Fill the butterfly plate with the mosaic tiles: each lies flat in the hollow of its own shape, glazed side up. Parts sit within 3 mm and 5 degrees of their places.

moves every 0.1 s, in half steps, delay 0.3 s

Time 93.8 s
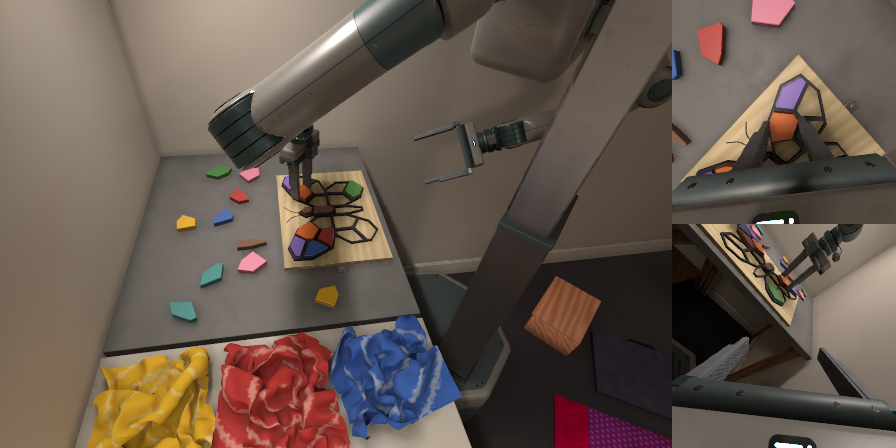C544 R572659491409541504474435571128e707589483 L483669461501600500547500588052e469574382

L503502499500500500505
L500496500
L500480500
L501462496
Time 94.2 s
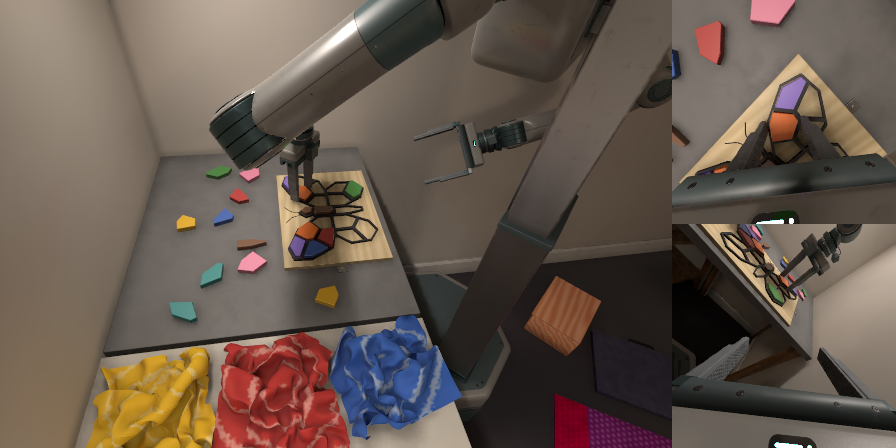C544 R572659491409541504474435571128e707589483 L483670461501600500547500588061e469575382

L508458473
L516466446500498500507
L526480407500496500500
L535490379500494500500
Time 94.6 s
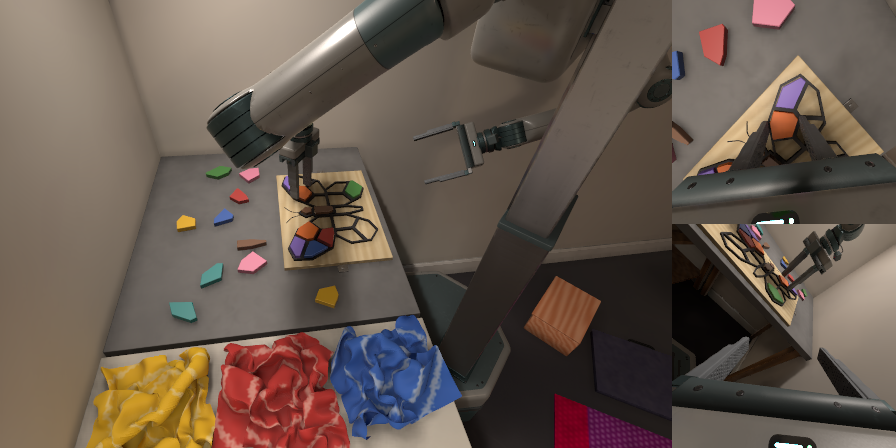C544 R572659491409541504474435571128e707589483 L483667461501600500547500588057e469574382

L539494361500494500500
L542498353500494500500
L543498352500492500500
L543498352500492500500
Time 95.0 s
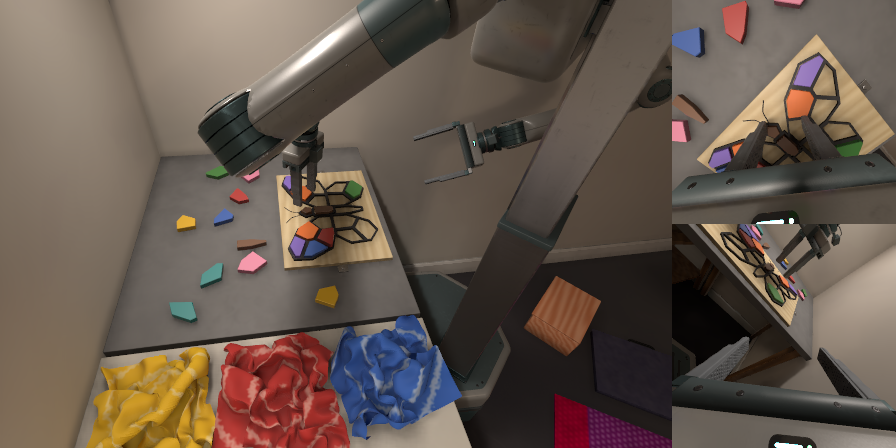C544 R572659491409541504474435571128e707589483 L487663446500600500545500589064e469569370

L543498352500492500500
L543498352498494499500
L543498352498494499500
L543498352498494499500
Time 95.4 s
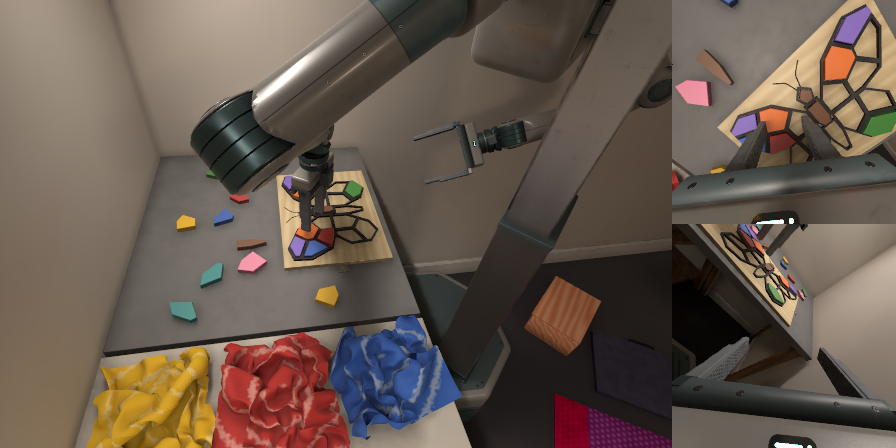C544 R572659491409541504474435571128e707589483 L493663422500600501541500591064e474561350

L543498352500492500500
L541500357
L538508371500494500500
L533518390
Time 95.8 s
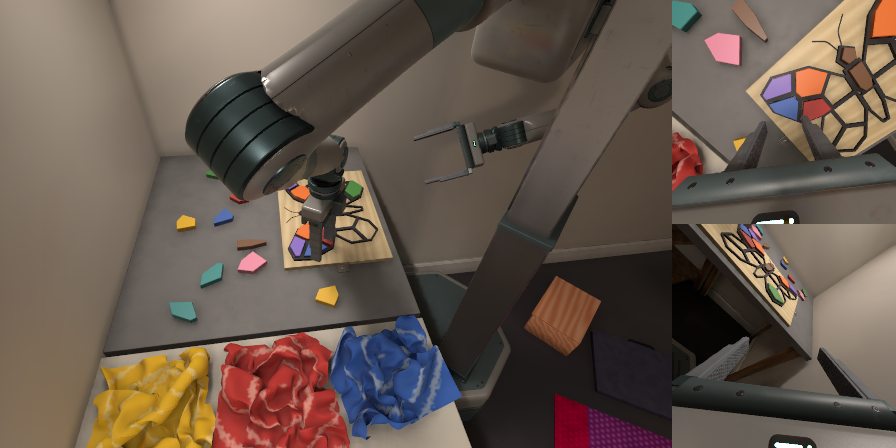C544 R572659490409541504474435571128e707589483 L500663398500600500538500592064e480549334

L523524421498496499500
L516526446
L509520471
L505512487
